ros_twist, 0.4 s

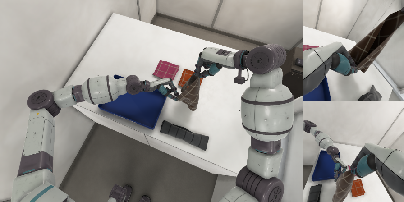R 809 -75 1212, -16 23 -96, 40 91 15, 0, tips 17 49 153, 25 62 154, 9 56 78. L 776 -12 961, -19 -88 -44, -98 21 0, 0, tips 21 -47 155, 25 -64 155, 9 -56 78. Base. Camera 404 -83 1847, 30 20 -93, 45 -89 -4

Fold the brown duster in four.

right_twist: {linear: {x: 0.000, y: 0.000, z: 0.000}, angular: {x: 0.00, y: 0.00, z: 0.00}}
right_gripper: {position: 0.000}
right_thumb: {thumb_x: 0.000, thumb_y: 0.000, thumb_z: 0.000}
right_index: {index_x: 0.000, index_y: 0.000, index_z: 0.000}
right_middle: {middle_x: 0.000, middle_y: 0.000, middle_z: 0.000}
left_twist: {linear: {x: 0.000, y: 0.000, z: 0.000}, angular: {x: 0.00, y: 0.00, z: 0.00}}
left_gripper: {position: 0.000}
left_thumb: {thumb_x: 0.000, thumb_y: 0.000, thumb_z: 0.000}
left_index: {index_x: 0.000, index_y: 0.000, index_z: 0.000}
left_middle: {middle_x: 0.000, middle_y: 0.000, middle_z: 0.000}
cmd_vel: {linear: {x: 0.000, y: 0.000}, angular: {z: 0.000}}
